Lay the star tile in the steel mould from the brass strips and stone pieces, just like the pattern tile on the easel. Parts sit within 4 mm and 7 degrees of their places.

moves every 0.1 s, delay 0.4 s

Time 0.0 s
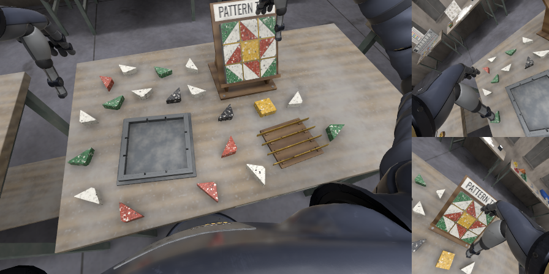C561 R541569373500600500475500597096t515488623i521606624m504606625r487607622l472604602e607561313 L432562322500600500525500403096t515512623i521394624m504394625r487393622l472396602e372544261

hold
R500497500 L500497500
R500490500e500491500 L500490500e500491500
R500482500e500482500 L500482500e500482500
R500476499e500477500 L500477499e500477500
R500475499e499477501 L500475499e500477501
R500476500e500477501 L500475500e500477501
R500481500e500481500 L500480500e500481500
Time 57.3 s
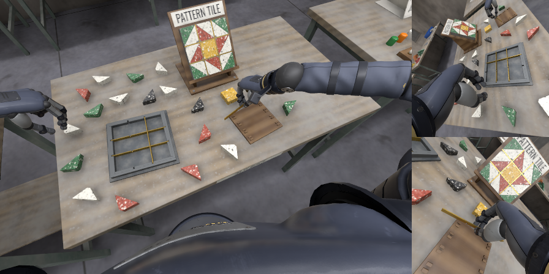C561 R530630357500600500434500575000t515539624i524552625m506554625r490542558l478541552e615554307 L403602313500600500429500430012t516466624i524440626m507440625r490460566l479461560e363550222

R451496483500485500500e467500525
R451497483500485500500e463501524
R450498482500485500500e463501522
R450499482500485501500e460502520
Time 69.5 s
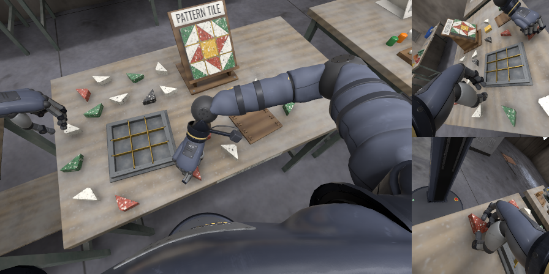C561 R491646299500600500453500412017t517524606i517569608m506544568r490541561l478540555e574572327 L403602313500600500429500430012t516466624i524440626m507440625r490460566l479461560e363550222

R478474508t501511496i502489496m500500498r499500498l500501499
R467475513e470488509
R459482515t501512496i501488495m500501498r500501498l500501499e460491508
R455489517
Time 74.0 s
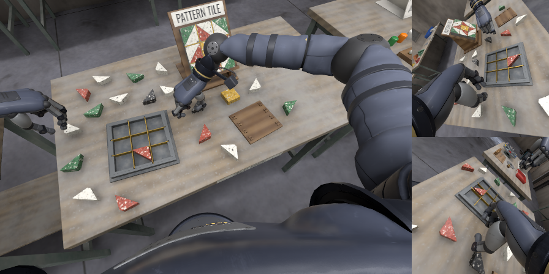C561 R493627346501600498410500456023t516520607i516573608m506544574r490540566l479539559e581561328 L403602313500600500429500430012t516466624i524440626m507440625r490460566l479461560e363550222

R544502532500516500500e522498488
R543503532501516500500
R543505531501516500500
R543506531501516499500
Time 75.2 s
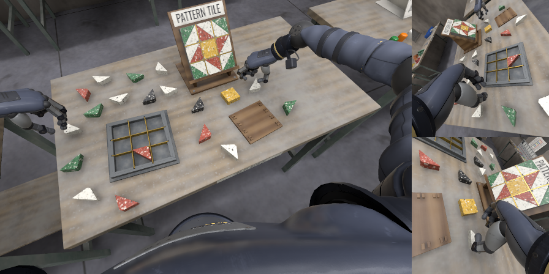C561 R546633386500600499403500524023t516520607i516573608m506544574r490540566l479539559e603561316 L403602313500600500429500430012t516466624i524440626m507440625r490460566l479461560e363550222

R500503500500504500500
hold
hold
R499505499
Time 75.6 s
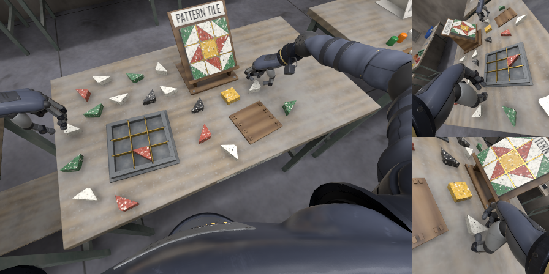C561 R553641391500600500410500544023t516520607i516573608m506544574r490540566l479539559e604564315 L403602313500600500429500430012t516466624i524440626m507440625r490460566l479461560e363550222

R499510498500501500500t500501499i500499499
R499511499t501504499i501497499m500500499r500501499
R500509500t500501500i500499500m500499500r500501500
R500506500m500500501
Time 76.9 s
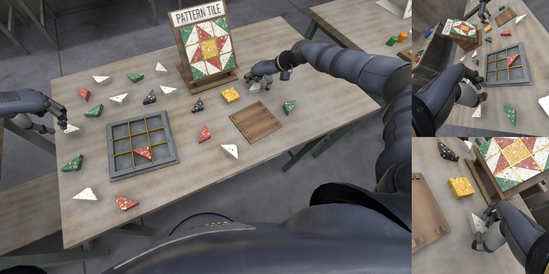C561 R552646390500600500411500546018t517524607i517570608m506543575r490541566l479539559e602567315 L403602313500600500429500430012t516466624i524440626m507440625r490460566l479461560e363550222

Rt500509498i501492497m500500497r500500497
Ri501491497m500500497r499500497l501501498
Rt501510497i502490497m500500497l501501498
Ri502489496m500500497r500500497l500501498
R500499500t501511496m500500497l500500498
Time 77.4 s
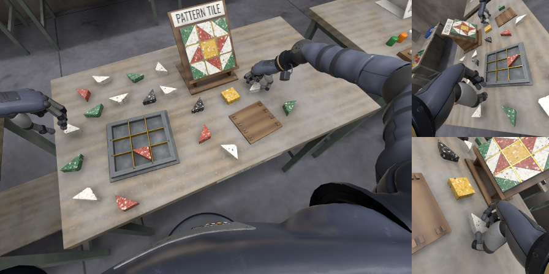C561 R552646390500600500411500546017t517524606i517569607m506544571r491540563l479539557e602567315 L403602313500600500429500430012t516466624i524440626m507440625r490460566l479461560e363550222

R499495499
R497488498t501512496m500500497r500501498l500501498
R491479494
R483474488e510480497
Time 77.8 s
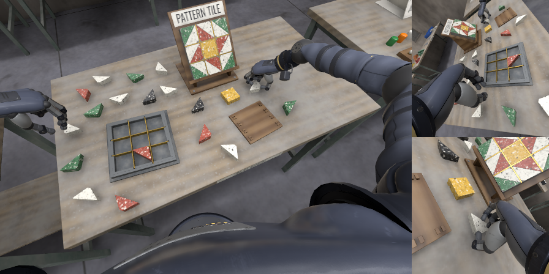C561 R552646390500600500411500546017t517524607i517569608m506544567r490540559l479540554e603567315 L403602313500600500429500430012t516466624i524440626m507440625r490460566l479461560e363550222

R472473481m500501499r499501498l500501499
R464475475
R459481471
R457486471
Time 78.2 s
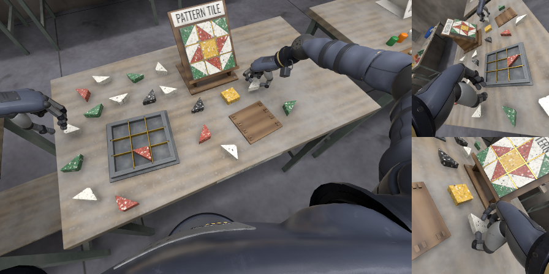C561 R548638388500600500411500546017t517524607i517569608m506544564r490541558l478541552e606561314 L403602313500600500429500430012t516466624i524440626m507440625r490460566l479461560e363550222

R456491470e493488508
R455494470
R455496470
R455497469
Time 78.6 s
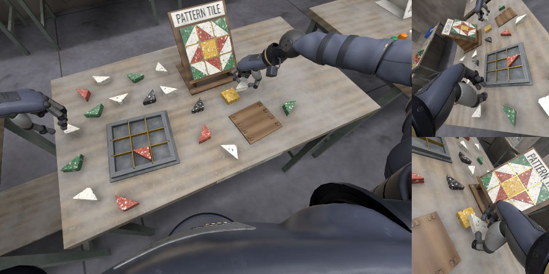C561 R534630377500600500411500546017t517524607i517569608m506545563r490542556l478542551e608556314 L403602313500600500429500430012t516466624i524440626m507440625r490460566l479461560e363550222

R455499469
R455500469
R455501469
R456502470
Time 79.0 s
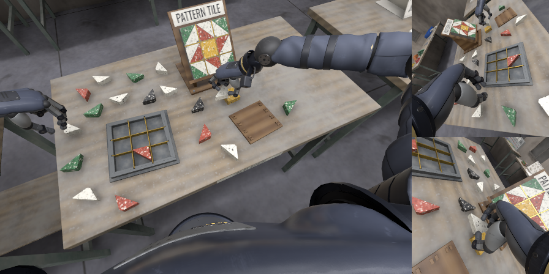C561 R514627364500600500411500546017t517524607i517569608m506545563r490542556l478542551e603552318 L403602313500600500429500430012t516466624i524440626m507440625r490460566l479461560e363550222

R456503470e468512513
R456505470e462512513
R455506469
R456507470
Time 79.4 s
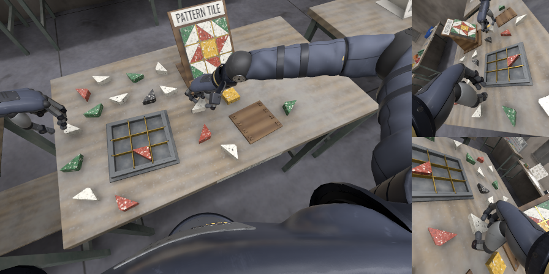C561 R492628349500600500411500546017t517524607i517569608m506545563r490542556l478542551e590557325 L403602313500600500429500430012t516466624i524440626m507440625r490460566l479461560e363550222

R461509473
R468512477
R478512484
R487511491e484508499
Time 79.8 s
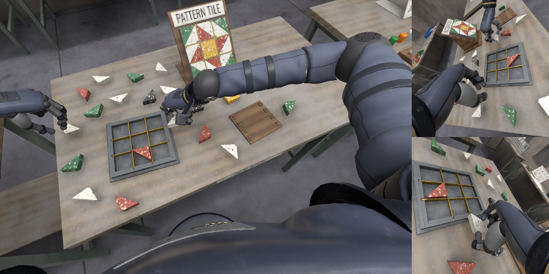C561 R473631335500600499411500546017t517524607i517569608m506545563r490542556l478542551e573564330 L403602313500600500429500430012t516466624i524440626m507440625r490460566l479461560e363550222

R494507496
hold
hold
hold
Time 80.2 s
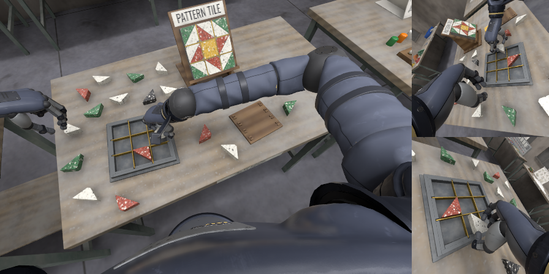C561 R463635328500600500411500546017t517524607i517569608m506545563r490542556l478542551e563569330 L403602313500600500429500430012t516466624i524440626m507440625r490460566l479461560e364550222

hold
R500502501498500501500
R500504503495500502500
R500506503496500502500
R500507502
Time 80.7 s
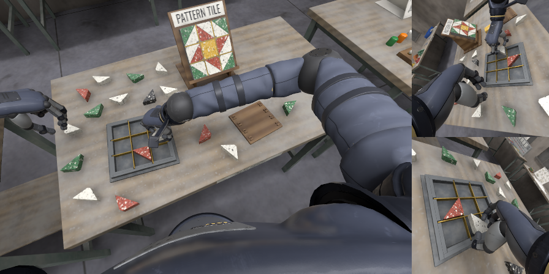C561 R461637327500600500411500546017t517524607i517569608m506545563r490542556l478542551e561570330 L403602313500600500429500430012t516466624i524440626m507440625r490460566l479461560e363550222

R500508500
R500508499
R502508499
R502508499t500509497i501491497r500501500
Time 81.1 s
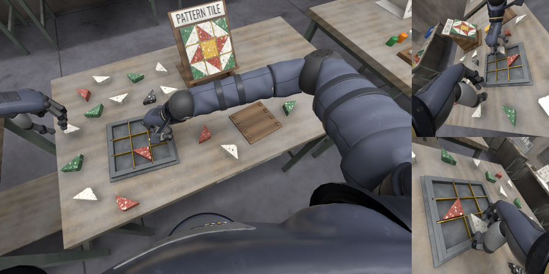C561 R461639328498600495411500546017t517524607i517569608m506545563r490542556l478542551e562572329 L403602313500600500429500430012t516466624i524440626m507440625r490460566l479461560e363550222

R502506499t500503499i500497499
R501504500t500499500i500501500r500499500
Rt500498500i500502500r500499500
Rt500496501i500504500
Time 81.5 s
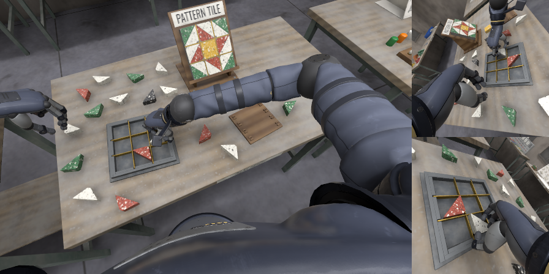C561 R462643328498600495411500546017t517524607i517569608m506545563r490542556l478542551e562574328 L403602313500600500429500430012t516466624i524440626m507440625r490460566l479461560e363550222

Rt500497500
Rm500500501
R500498499m500499505r500499502l500500503
R501491499m500498507r500499506l501498505
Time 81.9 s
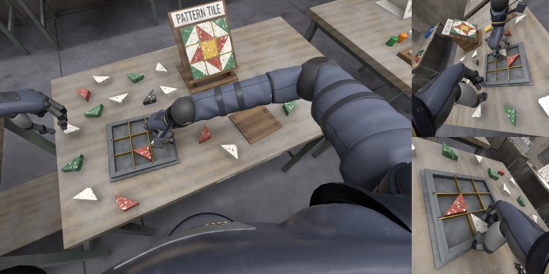C561 R462644328498600495411500546020t517523607i517570608m506545563r490541556l478542551e562574328 L403602313500600500429500430012t516466624i524440626m507440625r490460566l479461560e363550222

R504484501t499499500i499501500m500499507r500499505l500499503
R514478505m500500506l501498504
R527475508500501500500r500500502e527478503
R539476512501501500500r500500502l501499503e538476499
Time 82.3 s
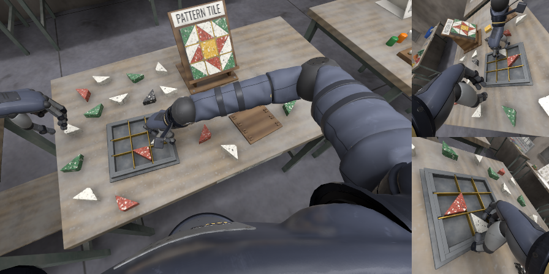C561 R462644328498600495411500546023t517520607i517573608m506544566r490541558l478542553e563574328 L403602313500600500429500430012t516466624i524440626m507440625r490460566l479461560e363550222

R547481514r500500502l500500502e545479493
R551487515500501499500r500500502e547480489
R552491516i500500499r500500502l500500501e545482485
R551493516500501500500m500500501e545482481
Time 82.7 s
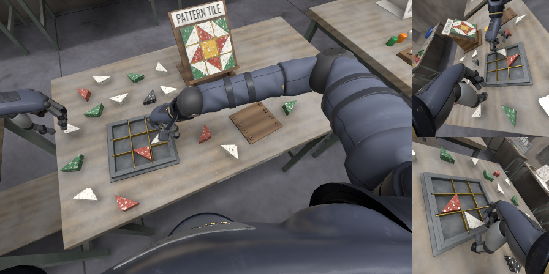C561 R468635330498600495412500547024t516519607i516574608m506543573r490540562l479539557e570568329 L403602313500600500429500430012t516466624i524440626m507440625r490460566l479461560e364550222

R551495516
R552497516500501499500
R553498516
R553499516
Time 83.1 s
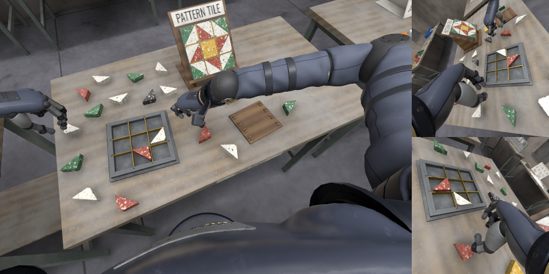C561 R492628338498600496412500548024t516519607i516574608m506543574r490540565l478539559e595557322 L403602313500600500429500430012t516466624i524440626m507440625r490460566l479461560e363550222

R552499517501501500500
R552501516
R552502516500501499500
R552503517
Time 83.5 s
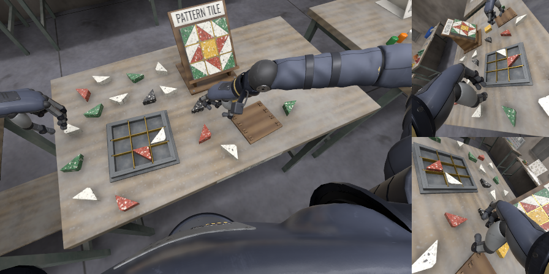C561 R515627345498600497413500549024t516519607i516574607m506543575r490540566l478539559e612552311 L403602313500600500429500430012t516466624i524440626m507440625r490460566l479461560e363550222

R552504516501500499500
R552505516e513495481
R552506516500501499500
R551509516
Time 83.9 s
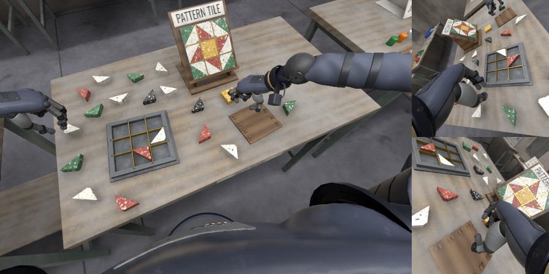C561 R538627352499600498414500551024t516519607i516574607m506543575r490540566l478539559e622550299 L403602313500600500429500430012t516466624i524440626m507440625r490460566l479461560e363550222

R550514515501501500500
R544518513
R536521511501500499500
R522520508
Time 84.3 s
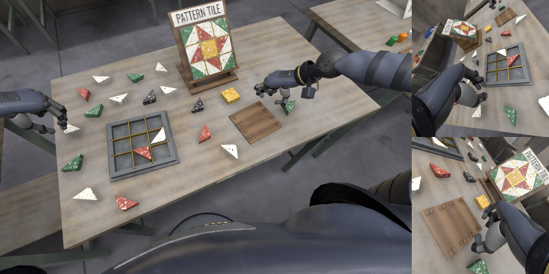C561 R558629359499600499414500551024t516519607i516574607m506543575r490540566l478539559e626549293 L403602313500600500429500430012t516466624i524440626m507440625r490460566l479461560e363550222

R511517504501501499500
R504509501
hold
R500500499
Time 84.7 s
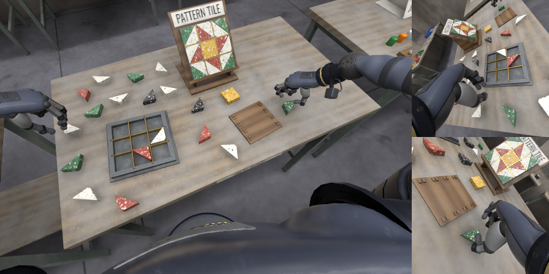C561 R578637365499600499415500552024t516519607i516574607m506543575r490540566l478539559e627551291 L403602313500600500429500430012t516466624i524440626m507440625r490460566l479461560e363550222

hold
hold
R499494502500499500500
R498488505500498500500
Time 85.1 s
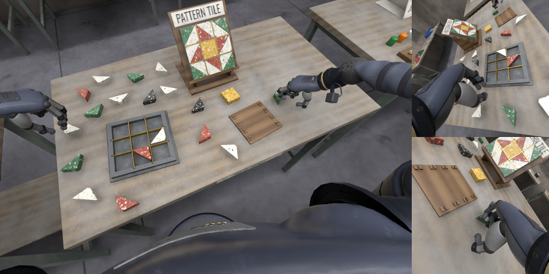C561 R581641366500600500415500553024t516519607i516574607m506543575r490540566l478539559e626553292 L403602313500600500429500430012t516466624i524440626m507440625r490460566l479461560e363550222

R494483511500498500500
R489482519500498500500
R485488529500498500500e485500524
R482497535500497500500
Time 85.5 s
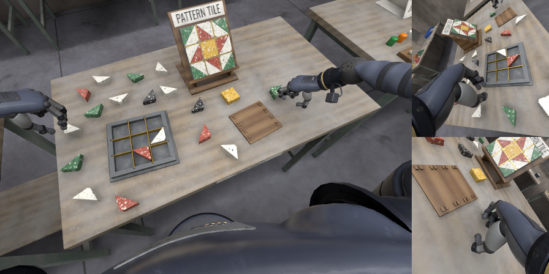C561 R581640366500600500415500552024t516519607i516574607m506543575r490540566l478539559e626553292 L403602313500600500429500430012t516466624i524440626m507440625r490460566l479461560e363550222

R483508532
R488517523500498500500
R494517514500498500500
R497514506500498500500
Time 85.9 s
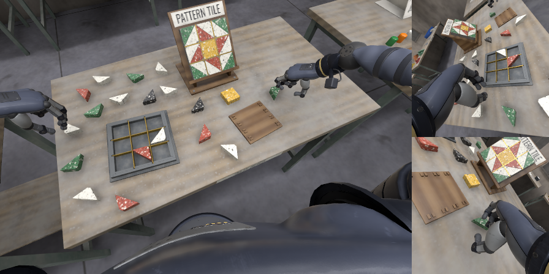C561 R576634374500600500413500550024t516519607i516574607m506543575r490540566l478539559e623552298 L403602313500600500429500430012t516466624i524440626m507440625r490460566l479461560e363550222

R499508502
hold
hold
hold
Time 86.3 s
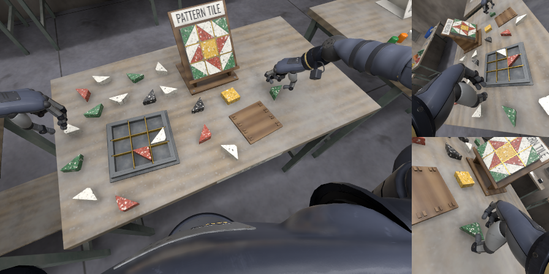C561 R571640385500600499411500546024t516519607i516574607m506543575r490540566l478539559e612558309 L403602313500600500429500430012t516466624i524440626m507440625r490460566l479461560e363550222

R500504499500501500500
R500509498500502500500t500502499i500498500
R500511498m500500499
R500510500m500501500
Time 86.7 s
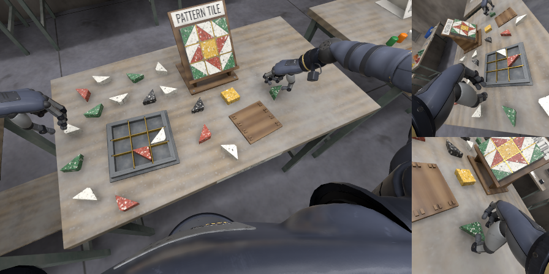C561 R571641386500600500411500546024t516519607i516574607m506543575r490540566l478539559e612559309 L403602313500600500429500430012t516466624i524440626m507440625r490460566l479461560e363550222

Rt500503499i500496499m500500499
R500502500t500501500i500500501m500500501
Ri500501501
Rt501504501i500496501
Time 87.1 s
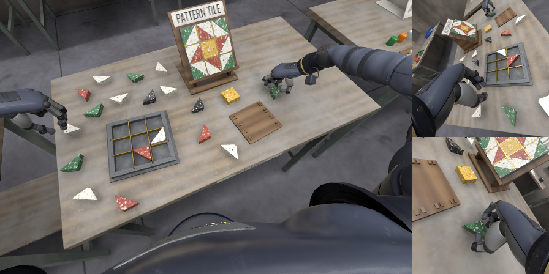C561 R570645385500600500412500547022t516521606i517572607m506543574r490540566l478539559e612560309 L403602313500600500429500430012t516466624i524440626m507440625r490460566l479461560e363550222

hold
Ri500497499m500500499
Rt500503499i501496498
Rt500507497i501493496m500500497r500500497l501500497
Rt501511496i502489495m500500497
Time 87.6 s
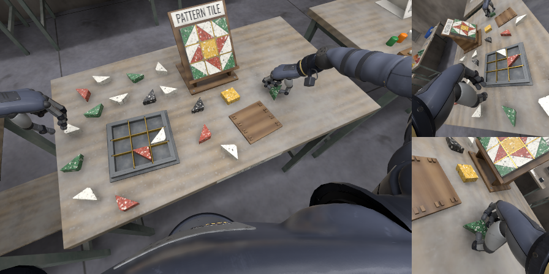C561 R570646385500600500412500547017t517524607i517569609m506543575r490540566l478539559e611561309 L403602313500600500429500430012t516466624i524440626m507440625r490460566l479461560e363550222

Rm500500497r500500497
Rt501512496m500500497r500500497l501500498
Ri502489496m500500497l501500498
Rm500500497r500500497l500500498
Rm500500497r500501497l500500498
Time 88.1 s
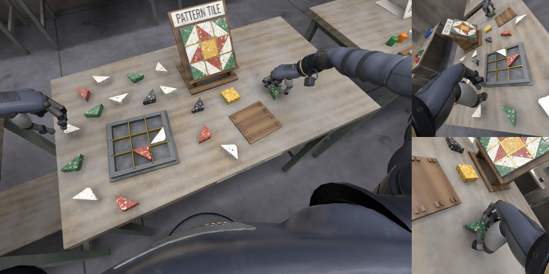C561 R571646385500600500412500547017t517524606i517569608m506544572r490540563l479539557e611561309 L403602313500600500429500430012t516466624i524440626m507440625r490460566l479461560e363550222

R500497500500501500500
R500493500500503500500i502488495m500500497r500501498l500501498
R496486499500507500500
R488479496500512500500e510478494
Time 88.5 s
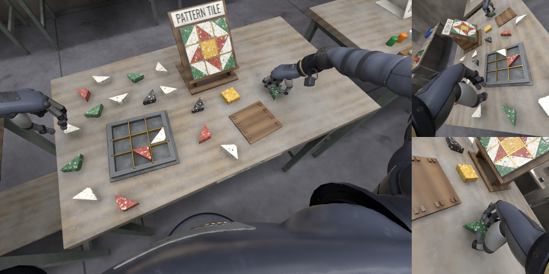C561 R571646385500600500412500547017t517524606i517569608m506544568r490540560l479539554e611561309 L403602313500600500429500430012t516466624i524440626m507440625r490460566l479461560e363550222

R479475493500514499500m500501498r500501499l500501499
R469475490500515499500
R464478489500514500500e499469505
R463483489500513501500r499501499l500501499e493473508
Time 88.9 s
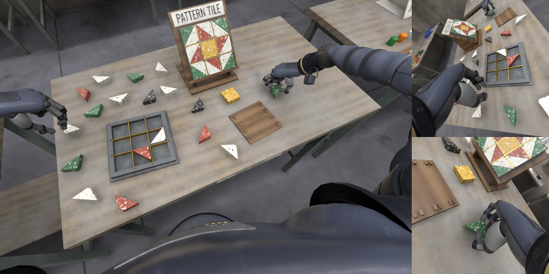C561 R569642385500600500416500554017t517524607i517569608m506544565r490541558l479540552e614556307 L403602313500600500429500430012t516466624i524440626m507440625r490460566l479461560e363550222

R465488489499512500500e493486508
R464491488499512500500e494500507
R460493487500514500500e493509508
R455495486500515500500
